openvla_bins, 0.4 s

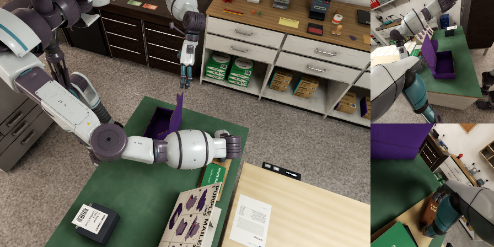R 178 127 1156, 14 58 80, -5 -81 59, 85, tips 22 6 153, 29 111 154, 6 111 154. L -24 -260 1209, -26 50 82, -12 -86 49, 119, tips 21 44 130, 30 -159 130, 6 -160 132. Base. Camera 1879, 3 -59 -81

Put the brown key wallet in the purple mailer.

111 108 83 133 129 131 150 128 128 128 128 128 128 128 128 128 128 128 128 128 128 128 255 128 128 128 128 128 128 128 128 128 128 128 128
